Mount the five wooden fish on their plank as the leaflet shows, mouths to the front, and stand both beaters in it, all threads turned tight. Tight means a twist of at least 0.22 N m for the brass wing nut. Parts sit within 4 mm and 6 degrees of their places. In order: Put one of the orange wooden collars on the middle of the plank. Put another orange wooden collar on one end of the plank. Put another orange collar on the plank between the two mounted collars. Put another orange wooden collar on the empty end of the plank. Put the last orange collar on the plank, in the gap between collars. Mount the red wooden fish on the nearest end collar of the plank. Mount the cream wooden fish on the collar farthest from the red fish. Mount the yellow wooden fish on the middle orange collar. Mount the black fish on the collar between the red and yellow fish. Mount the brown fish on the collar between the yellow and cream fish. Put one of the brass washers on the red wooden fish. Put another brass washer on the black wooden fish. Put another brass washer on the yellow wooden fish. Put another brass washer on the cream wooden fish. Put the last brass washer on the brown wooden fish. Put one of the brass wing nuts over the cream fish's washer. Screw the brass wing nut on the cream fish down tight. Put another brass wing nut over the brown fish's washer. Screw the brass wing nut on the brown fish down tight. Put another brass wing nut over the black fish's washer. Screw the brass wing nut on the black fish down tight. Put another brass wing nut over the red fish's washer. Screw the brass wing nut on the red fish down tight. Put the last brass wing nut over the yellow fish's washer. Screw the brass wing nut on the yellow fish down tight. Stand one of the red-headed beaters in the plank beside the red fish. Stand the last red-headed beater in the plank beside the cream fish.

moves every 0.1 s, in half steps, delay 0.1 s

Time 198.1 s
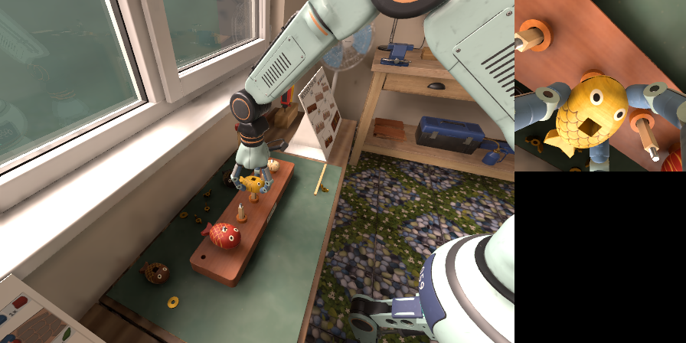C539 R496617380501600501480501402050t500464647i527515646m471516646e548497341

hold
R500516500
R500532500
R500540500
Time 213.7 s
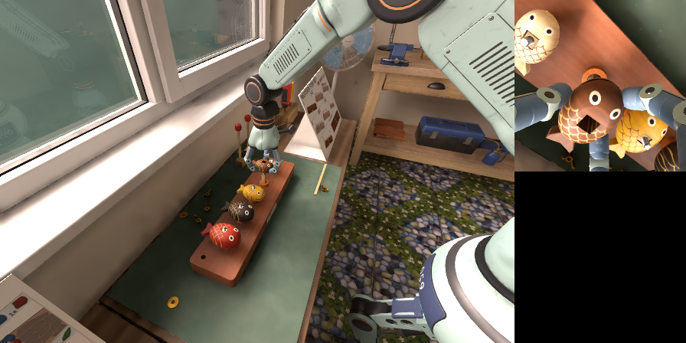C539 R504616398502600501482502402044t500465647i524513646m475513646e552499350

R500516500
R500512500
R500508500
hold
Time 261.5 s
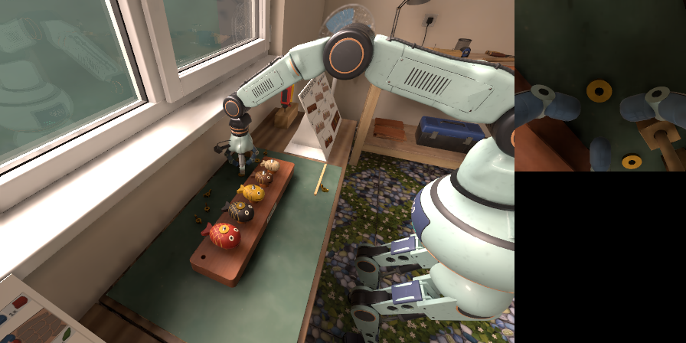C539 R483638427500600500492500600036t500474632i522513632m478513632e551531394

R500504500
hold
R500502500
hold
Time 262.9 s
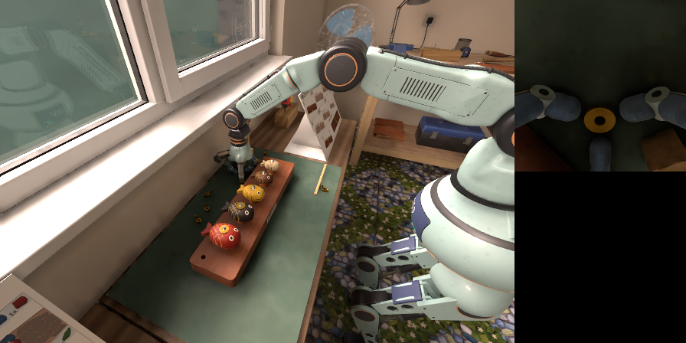C539 R482646425500600500492500600035t500474632i522513632m478513632e549538394

Rt500504500
Rt500503500i496498500m504497500
Ri496498501
Rt500503501m504498501
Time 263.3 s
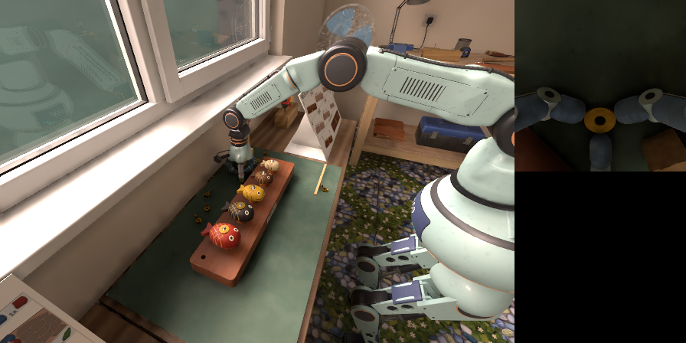C539 R482646425500600500492500600025t500479632i517510632m482511632e549538394

Rt500503501i496498501m504498501
Rt500504500i496498500m504498500
Rt500499500i499500500m501500500
Rt500501498i497498497m503498497
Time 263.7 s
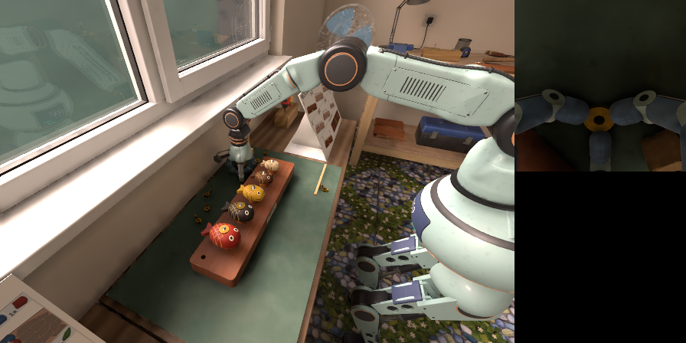C539 R482646425499600500492500600019t500482633i515508633m485509633e549538394

Rt500502497i495497496m505497496
Rt500503498
Ri496498498m504498498
hold
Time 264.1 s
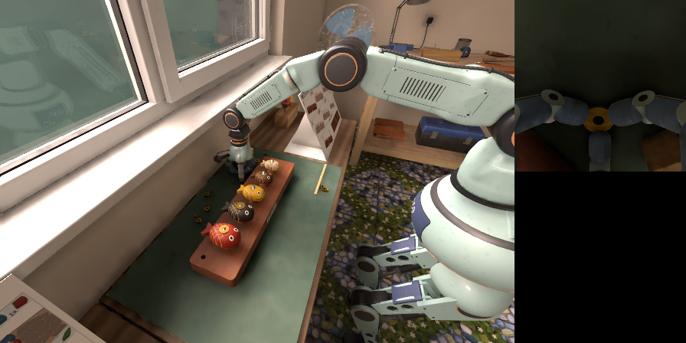C539 R482646425500600500492500600019t500481632i514508632m485508632e549538394

Rt500504498i495498497m505497497
R500498500
R501476498500504500500
R503450492500506500500
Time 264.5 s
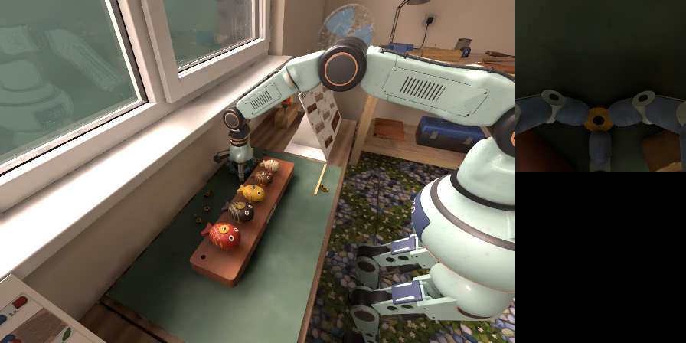C539 R482644425500600500493500600019t500481632i514508632m485508632e550536394

R507426471500512500500
R514414447500518500500
R522420428500520500500
R526432414498520499500
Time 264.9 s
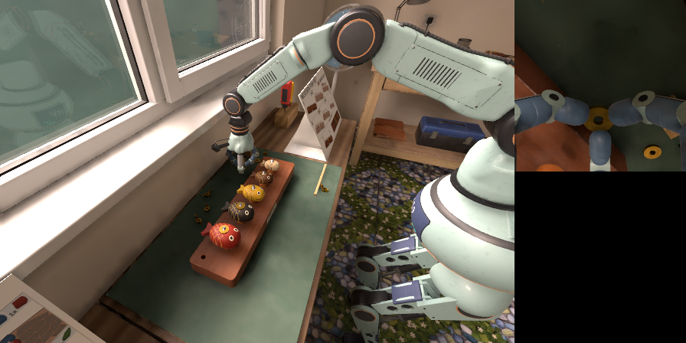C539 R485628415499600501504499600019t500481632i514508632m485508632e553517387

R528442403499520497500
R529452399499520497500
R531460400498520499500
R528468403498518499500
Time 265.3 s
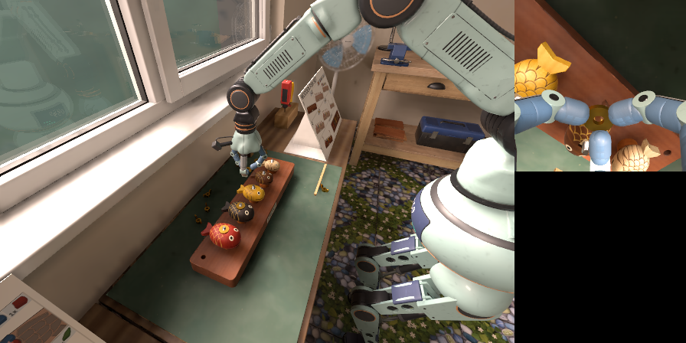C539 R492617393499600500520500598019t500482632i514508632m485508632e559501376

R521484425498514499500
R513500451499508497500
R506504477
R502502494
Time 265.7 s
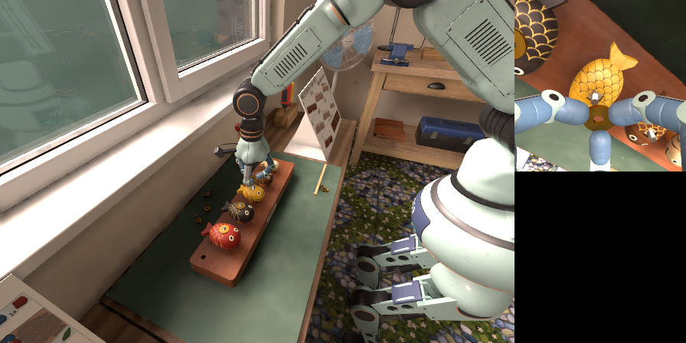C539 R495615382500600501526499596019t500482632i514508632m485508632e561497371

hold
hold
R500504500
R498508499
R498514499
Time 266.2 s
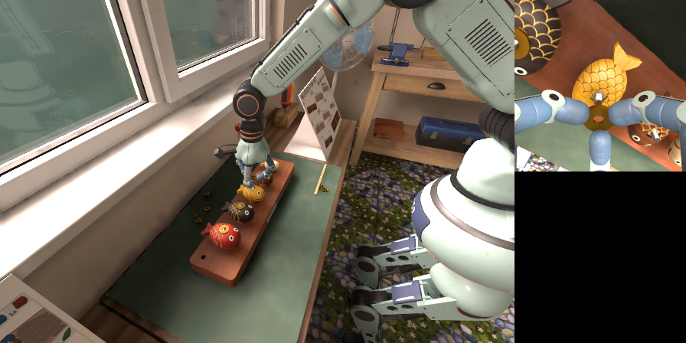C539 R495616381500600500526500597019t500482632i514508632m485508632e560497371

R500518500
R500518500
R500516500
R500512500
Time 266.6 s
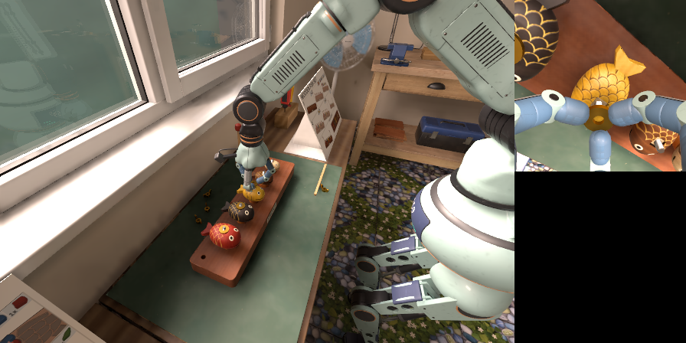C539 R495619381500600500526500597019t500482632i514508632m485508632e559499371

R500506500
hold
hold
R500508500
